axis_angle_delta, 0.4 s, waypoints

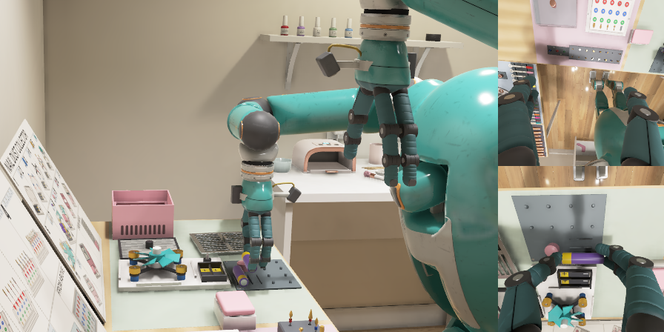R 420 -103 54, 1 0 -100, 1 100 0, 54, tips 0 -36 145, 12 29 146, -12 40 147. L 383 302 318, 0 0 -100, 0 -100 0, 126, tips 0 75 145, 12 -74 147, -12 -74 147. Base. Camera 746 1070 481, -25 -95 -21, -97 25 4

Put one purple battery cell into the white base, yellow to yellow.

right position: 4.9 -1.5 0.3; rotation: -0.49 0.52 -0.69 0.1; gripper: 3.9; thumb: 0.0 0.8 -0.1; index: 0.0 -0.1 0.0; middle: 0.0 -1.4 -0.2
left position: 0.0 -0.1 0.1; rotation: 0.99 -0.02 0.15 0.2
base: 0.0 0.0 0.0
